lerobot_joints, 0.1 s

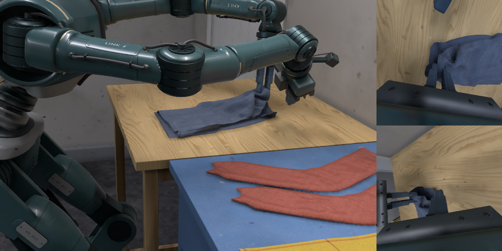R joints 83 17 -77 55 -74 68 -168, 627 -15 873, 11 62 -78, 37 -75 -54, 0. L joints 98 19 -99 60 -70 85 -36, 574 97 867, -7 -18 -98, -96 -24 11, 12. Torso joints 266. Base. Camera 358 -1168 1212, 1 94 -34, 100 0 2
{"right_j1.pos": 83.3, "right_j2.pos": 17.4, "right_j3.pos": -76.6, "right_j4.pos": 54.7, "right_j5.pos": -73.9, "right_j6.pos": 68.0, "right_j7.pos": -167.9, "right_grip.pos": 0, "left_j1.pos": 97.5, "left_j2.pos": 19.4, "left_j3.pos": -98.7, "left_j4.pos": 60.3, "left_j5.pos": -70.0, "left_j6.pos": 84.5, "left_j7.pos": -36.1, "left_grip.pos": 11, "t1.pos": 265.9, "forward.pos": 0.0, "left.pos": 0.0, "turn_left.pos": 0.0}

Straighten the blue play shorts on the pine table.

{"right_j1.pos": 83.3, "right_j2.pos": 17.4, "right_j3.pos": -76.6, "right_j4.pos": 54.8, "right_j5.pos": -73.9, "right_j6.pos": 68.0, "right_j7.pos": -167.8, "right_grip.pos": 0, "left_j1.pos": 95.9, "left_j2.pos": 20.9, "left_j3.pos": -97.8, "left_j4.pos": 60.5, "left_j5.pos": -69.6, "left_j6.pos": 82.0, "left_j7.pos": -37.3, "left_grip.pos": 7, "t1.pos": 265.9, "forward.pos": 0.0, "left.pos": 0.1, "turn_left.pos": 0.0}
